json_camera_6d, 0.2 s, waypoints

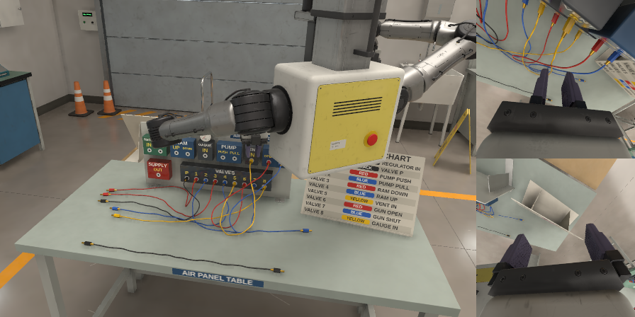R 492 -326 1430, -3 90 43, 91 -16 39, 94. L 55 -23 1372, -4 86 51, 99 -4 14, 26. Base. Camera 828, 3 -90 -43
{"right": {"position": [0.492, -0.326, 1.430], "rotation": [-0.418, -0.398, 0.817, 0.908, -0.157, 0.388], "gripper": 0.094}, "left": {"position": [0.055, -0.023, 1.372], "rotation": [-0.139, -0.512, 0.847, 0.990, -0.038, 0.139], "gripper": 0.026}, "base": [0.000, 0.000, 0.000]}

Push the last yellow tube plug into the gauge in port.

{"right": {"position": [0.492, -0.326, 1.430], "rotation": [-0.418, -0.397, 0.817, 0.908, -0.157, 0.388], "gripper": 0.094}, "left": {"position": [0.002, -0.020, 1.362], "rotation": [-0.275, -0.496, 0.824, 0.960, -0.097, 0.262], "gripper": 0.026}, "base": [0.000, 0.000, 0.000]}
